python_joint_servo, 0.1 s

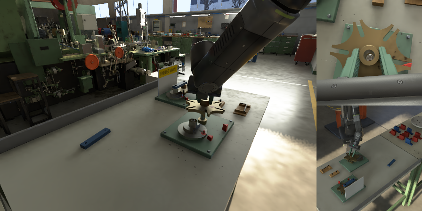R joints -2 37 103 -63 32 -74, 606 -113 118, 38 -46 -80, -77 -64 1, 33. Torso joints 476. Base. Camera 171 309 376, 81 -40 -43, -45 -89 -1
arm.servo_j([-0.042, 0.650, 1.791, -1.104, 0.564, -1.299])
arm.gripper.move(0.033)
torso.move(0.476)
base.move(0.000, 0.000, 0.000)

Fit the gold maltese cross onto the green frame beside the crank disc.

arm.servo_j([-0.041, 0.646, 1.797, -1.118, 0.560, -1.289])
arm.gripper.move(0.000)
